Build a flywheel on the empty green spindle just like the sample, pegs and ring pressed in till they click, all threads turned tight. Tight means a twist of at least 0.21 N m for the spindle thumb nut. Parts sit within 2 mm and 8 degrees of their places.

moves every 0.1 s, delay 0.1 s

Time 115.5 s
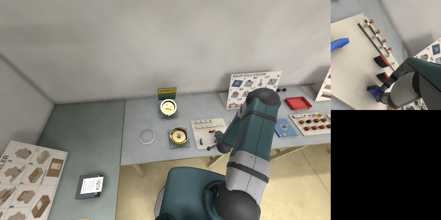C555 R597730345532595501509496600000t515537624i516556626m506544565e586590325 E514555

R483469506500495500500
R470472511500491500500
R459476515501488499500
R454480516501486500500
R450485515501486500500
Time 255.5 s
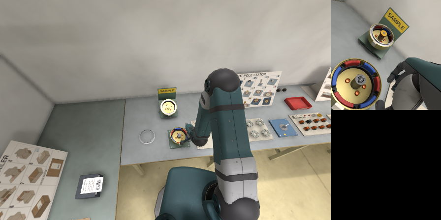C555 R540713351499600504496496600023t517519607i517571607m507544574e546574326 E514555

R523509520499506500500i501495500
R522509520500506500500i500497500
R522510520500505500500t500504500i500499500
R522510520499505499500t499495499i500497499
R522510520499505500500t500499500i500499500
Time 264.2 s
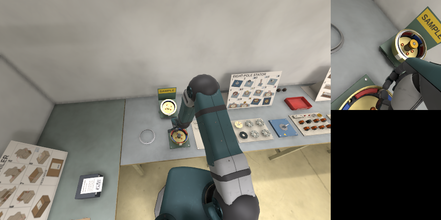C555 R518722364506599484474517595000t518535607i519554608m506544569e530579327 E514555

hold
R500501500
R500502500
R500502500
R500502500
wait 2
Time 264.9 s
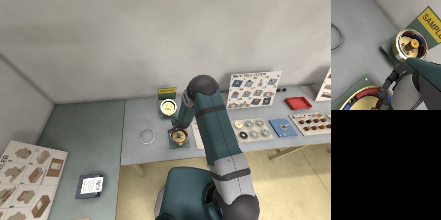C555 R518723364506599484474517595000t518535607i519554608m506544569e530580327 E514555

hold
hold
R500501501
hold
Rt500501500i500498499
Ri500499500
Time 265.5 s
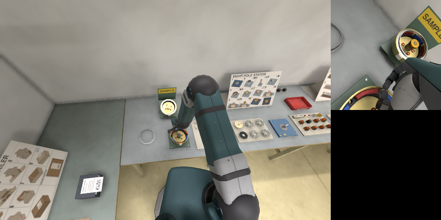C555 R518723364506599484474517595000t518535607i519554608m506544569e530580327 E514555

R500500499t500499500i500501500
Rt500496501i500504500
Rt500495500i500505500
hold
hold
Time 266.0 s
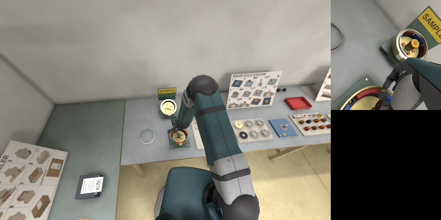C555 R517723364506599484474517595005t518531607i519558608m506544569e530580327 E514555

Rt500501500
Rt500502500
hold
Ri499502500
Ri499503500m500500501
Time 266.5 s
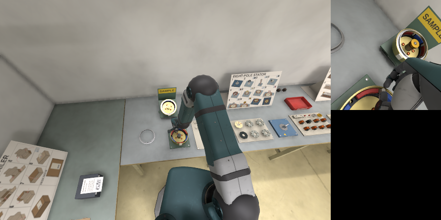C555 R518723364506599484474517595004t518532607i519559608m506544569e530580327 E514555

Rm500500502
Rm500500504
R500500500500497498500m500500504
R499500500501492496500m500500503
R498499500501488495500m500500502
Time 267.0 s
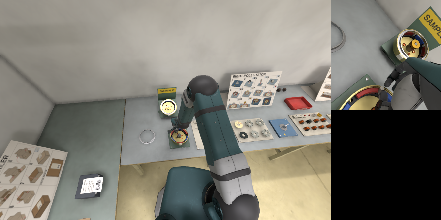C555 R517723364509598485469517594005t518532607i518562608m506543573e530580327 E514555

R497499499501486494500
R496499499502485493500
R497500500502485493500
R497500500502485493500
R497499499501485493500
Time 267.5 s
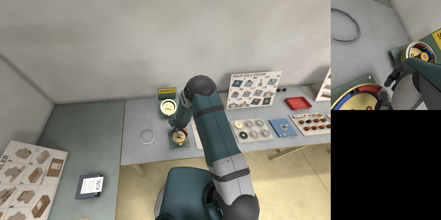C555 R517723364524597492448519583005t518532607i518562608m506543574e528580327 E514555

R497499499501487494500
R498499500501490496500
R499500500501494498500
hold
R500500500500500500500
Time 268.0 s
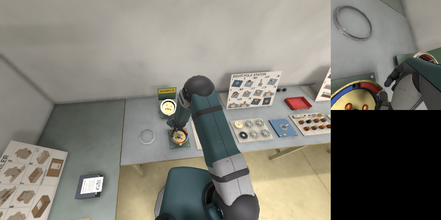C555 R516722364531595498437522574005t518532607i518562608m506543574e527580326 E514555

hold
hold
R501500499
hold
R501500499
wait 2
Rt500505500i500494500
hold
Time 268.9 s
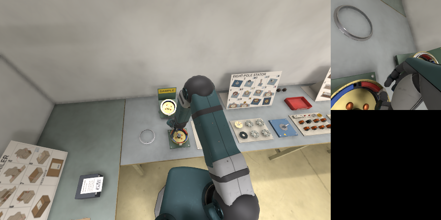C555 R516723364531595498437522575005t518532607i518561608m506543574e527580326 E514555

Ri501494500
Ri501494499
Ri500499499
Rt500501500
Rt500502500
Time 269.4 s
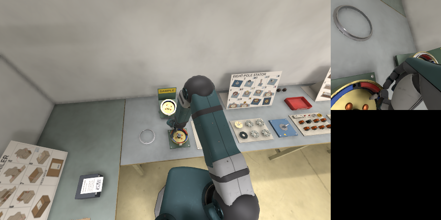C555 R516722364531595498437522575000t518537607i519556609m506543574e527580326 E514555

Rt500504499
Rt500505500
Rt500500499i500499499
Rt500500499i500497499m500500498
Rm500500497
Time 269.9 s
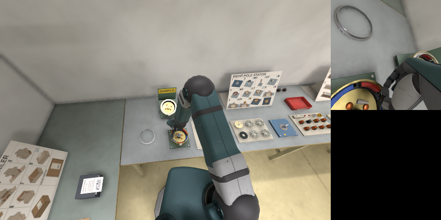C555 R516723364531595498437522575000t518540606i518556608m506543574e527580326 E514555

Rt500501499m500500497
Rm500500497
Rm500500497
R501499499i501497498
R501493499
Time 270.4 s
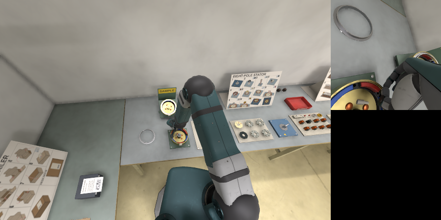C555 R516722364531595498437522575000t518541605i519555608m507544569e527579326 E514555

R501486499
R502481495
R504479491i500499500
R505479491500501500500
R505482492
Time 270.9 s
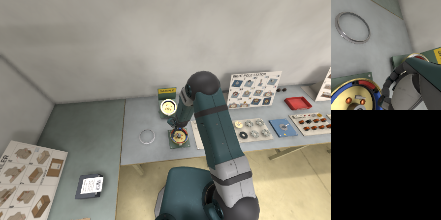C555 R518713361531595498438522575000t518541605i519554607m507543569e528571322 E514555

R503489495
R501495498
hold
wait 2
Rt500499502i499500502
Rt500491510i497511511m500500501
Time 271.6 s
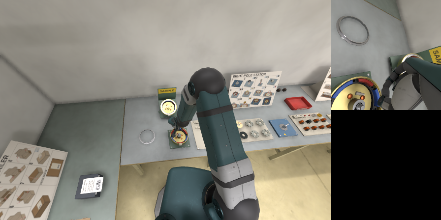C555 R518710359531595498438522575000t518541605i519554608m507543568e529568320 E514555

Rt499474518i496530518m500500502
Rt497457517i495544514
Rt499460509i499539504m500500505
Rt500474501i501520499
Rt500487498i502509498
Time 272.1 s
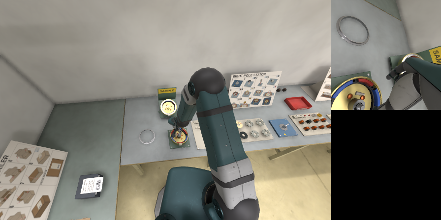C555 R518710359531595498438522575063t516494625i515602625m507543573e529568320 E514555

Rt499493498
hold
hold
R501500500499505502500t500511501i500489502
R502500500499510504500
R502501499499513506500t500515501i500487501
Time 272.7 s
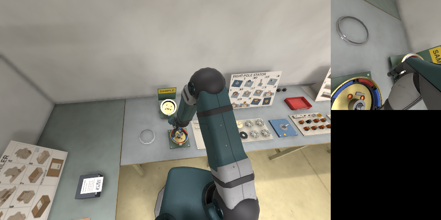C555 R519710359529596496441521578063t515494624i516599625m507543574e530568320 E514555

R502501498499515507500t499512500i499489500
R503501498499516507500t499512500i499490500
R503501499498516508500t500512500i500490500
R503502498498516508500t500512500i500490500
R503502498499516508500t500510500i500490500
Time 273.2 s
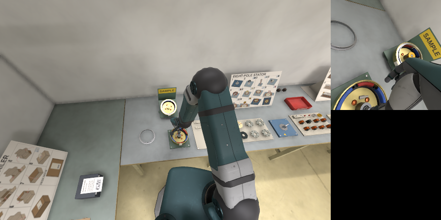C555 R519711358514598487462517591035t515512625i515582626m507543574e531568321 E514555

R503501498499516508500t500509500i500488500
R503501498499516508500t500509500i500493500
R503502498498516507500t500502500i500493500
R503502498498516507500t500503500
R503502498499516508500t500502499i500494499m500500499
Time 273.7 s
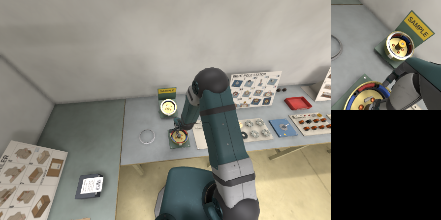C555 R520712357496598483488516598018t515524625i515569626m507543574e533569322 E514555

R503501497499516508500t501505499i501495499m500500497
R503501497499515508500t500502500i500500499m499500500
R503502497499515508500i500502500
R504502497499516508500m500500502
R504502497499516508500
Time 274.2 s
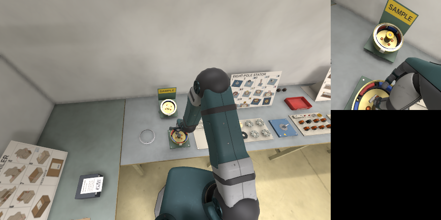C555 R520713356477596485515518597013t515527624i516566625m506543574e534570323 E514555

R503502497499516508500
R503502497499515508500
R502502498499512506500
R502501498499509505500
hold
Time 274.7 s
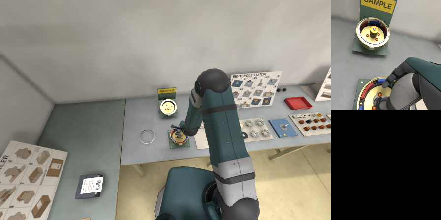C555 R521713354461592491536524590014t515526625i515567625m506543574e535572324 E514555

R501500499500502501500
hold
hold
hold
R500503502499505502500
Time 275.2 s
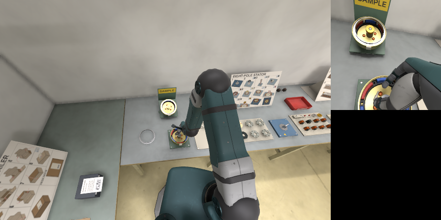C555 R521713354459591493539524589014t515526625i515567625m506543574e535572324 E514555

R500507503498510505500
R500510504497514507500
R501511504496515507500
R501511504496514507500
R501510503497512505500
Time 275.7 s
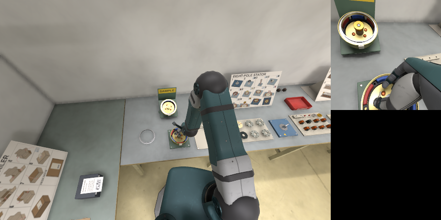C555 R521718356449586498555534576014t515526625i515567625m506543574e535576327 E514555

R501510502498507503500
R501509501499503502500
R501509500500501501500
R501509500
R500509500500500500500
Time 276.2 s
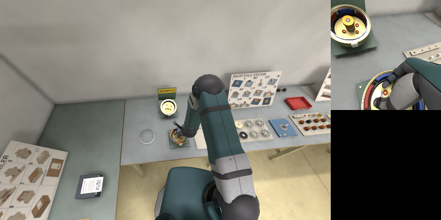C555 R521723357446584501559538572014t515526625i515567625m506543574e535581329 E514555

R500508500
R500505500
hold
hold
Ri499502501
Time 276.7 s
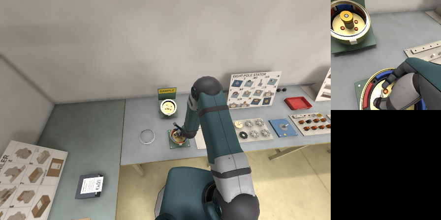C555 R521725357446584501559537572013t515526625i516565625m506543574e535584330 E514555

Ri499503501
hold
Ri499504500
R498500500499497499500
R496499499498494497500
R495499499497492496500i500504501
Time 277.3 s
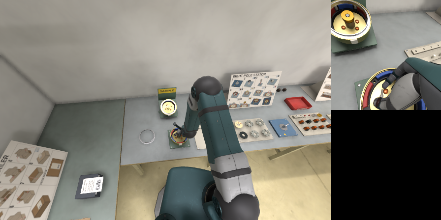C555 R520725357447585498557537573014t515526625i515567625m506543574e535583330 E514555

R495500499497491496500
R495500499497489495500
R495500498498487495500
R496501498498488495500
R497501498498491496500
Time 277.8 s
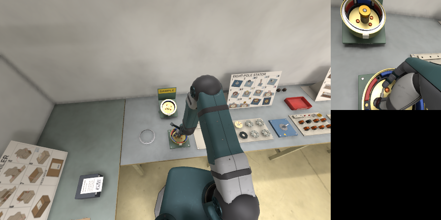C555 R519725356457589485545536582014t515526625i515568626m506543574e534581329 E514555

R497501499499495498500i499501500
R498501499
hold
hold
Ri500500499
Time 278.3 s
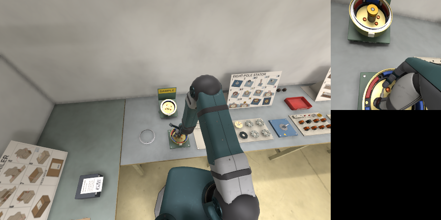C555 R519725355459590482542536584014t515526625i515568626m506543574e533581328 E514555

hold
R500499500499498499500
R500495501499494497500
R501494501498489495500i500500501
R501495500498485494500
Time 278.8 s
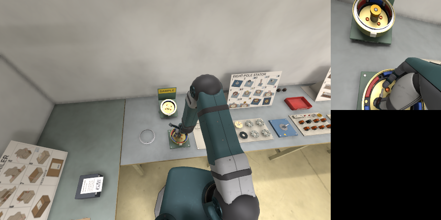C555 R519724355464591477536536586014t515526625i515568625m506543574e533579328 E514555

R501497499498483494500
R501498497499482494500i500499500
R501499497499482494500
R501499497500482494500
R501500497500482494500
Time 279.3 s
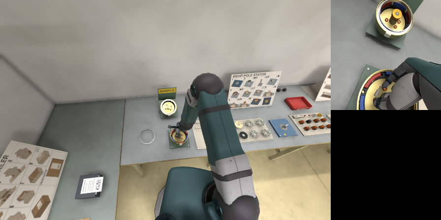C555 R520723354484593467511534593014t515526625i515568626m506543574e533578327 E514555

R501500496500482495500
R500501497500484495500
R500501498500487496500
R500502499500492498500
R499503499501497499500
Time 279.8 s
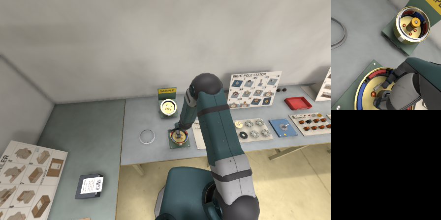C555 R521723352500594465489534593014t515526625i515568626m506543574e532578327 E514555

R498503500501500501500
R498502500501503501500
R498501501502504502500
R498502500502505502500
R498502500502506503500
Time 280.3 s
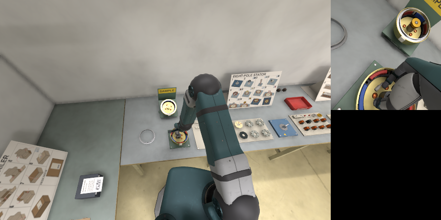C555 R520724352496595468493532595014t515526625i515567625m506543574e532579327 E514555

R497502500503508504500
R497501500504509505500
R498501499504509505500
R499501500503507504500
hold
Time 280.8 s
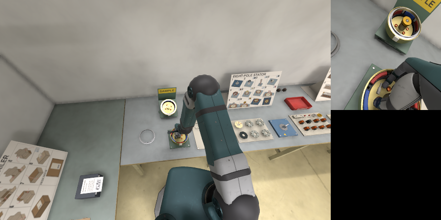C555 R519725353485596475505526597014t515526625i515567626m506543574e531580328 E514555

hold
hold
R499500499502500501500t500501500i500499500
R499500499504500501500
R498501499505500501500t500505499i500495499m500500498
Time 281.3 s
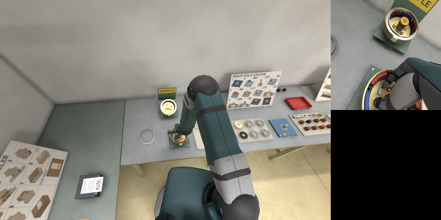C555 R518725353484596478505523597013t515527624i515567626m506543574e531581328 E514555

R498501499505500502500t500501500i500499500m499500500
R498501499505501502500t500504499i500496499m500500499
R499500499504501502500t500499500i500501500m500500501
Rt500503499i500496499m500500499
Rm500500498
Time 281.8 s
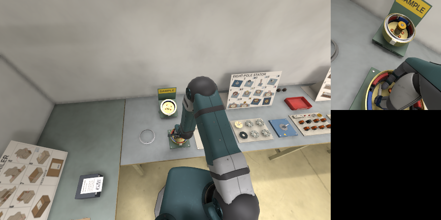C555 R517726353481597485506516599009t515530624i515564625m506543573e530582328 E514555

Rm500500497
Rt500501500i500499500m500500497
Rt500498501i500503501m500500502
Rm500500502
R500501500501500501500t500498501
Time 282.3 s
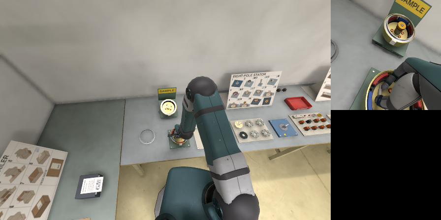C555 R517726353481597485506516599008t515530624i516563625m506543572e530582328 E514555

R500501499506501502500m500500502
R500502499510502504500
R500502498511503505500
R500501498510503504500
hold
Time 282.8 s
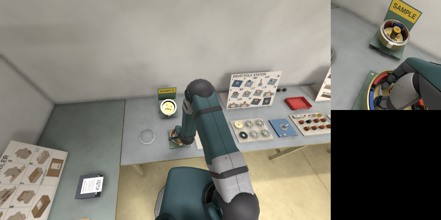C555 R517726353475597500509502600009t515529625i516564625m506543574e530588330 E514555

R500501500502500501500
hold
hold
hold
hold
